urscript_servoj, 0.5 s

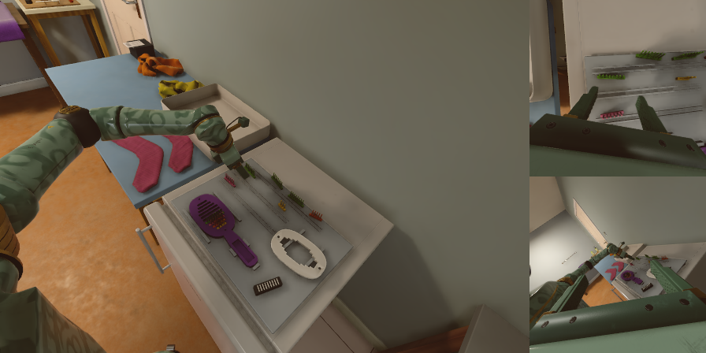R joints 21 56 20 128 -70 70 -29, 384 -195 335, 31 95 -5, 87 -30 -39, 110. L joints 82 66 -74 97 -131 80 1, 571 416 63, 45 -6 -89, -13 -99 0, 68. Torso joints 277. Camera 300 -51 613, 42 53 -74, 84 -54 10
servoj([0.3695, 0.9775, 0.3460, 2.2282, -1.2294, 1.2194, -0.5095]) # right
rq_move(0) # right
servoj([1.4340, 1.1500, -1.2856, 1.6878, -2.2947, 1.3978, 0.0248]) # left
rq_move(98) # left
set_torso([0.277])

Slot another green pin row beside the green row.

servoj([0.3727, 0.9782, 0.3428, 2.2275, -1.2283, 1.2199, -0.5099]) # right
servoj([1.4490, 1.0882, -1.2928, 1.6137, -2.3988, 1.4416, 0.1902]) # left
